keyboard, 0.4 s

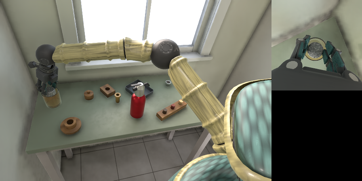R -404 625 675, -30 94 17, 48 0 88, 51. Camera 1560, 5 67 74, 100 -8 0

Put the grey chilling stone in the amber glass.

> f1 z14
